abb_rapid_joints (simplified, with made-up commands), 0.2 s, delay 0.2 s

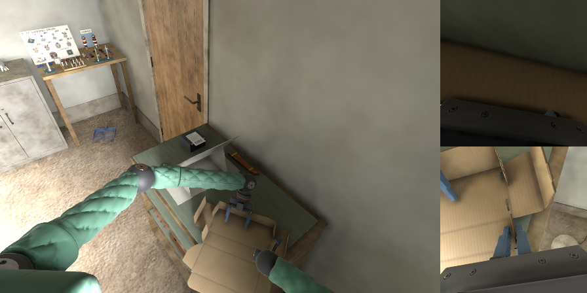R joints 71 49 -105 117 32 -61 -102, 699 -173 50, 50 9 -86, 17 -98 0, 12. L joints 68 19 -92 64 107 -95 -125, 782 26 30, -62 -11 -78, 18 -98 0, 89. Torso joints 898. Base. Camera 166 -212 1135, 64 36 -68, 53 -85 4
T_ROB_R: MoveAbsJ [71.3,49.1,-105.2,117.2,32.3,-60.6,-102.2], v10, fine, tool0;
T_ROB_R: g_MoveTo 12.0;
T_ROB_L: MoveAbsJ [68.1,18.7,-91.6,64.2,106.7,-94.9,-125.0], v10, fine, tool0;
T_ROB_L: g_MoveTo 88.7;
Set_torso [898.5];
Set_base [0.0,0.0,0.0];

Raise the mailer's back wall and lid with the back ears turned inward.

T_ROB_R: MoveAbsJ [72.1,48.8,-105.2,116.6,36.0,-60.6,-103.9], v20, fine, tool0;
T_ROB_R: g_MoveTo 0.0;
T_ROB_L: MoveAbsJ [67.8,18.8,-91.7,64.4,106.3,-94.1,-124.7], v20, fine, tool0;
T_ROB_L: g_MoveTo 88.6;
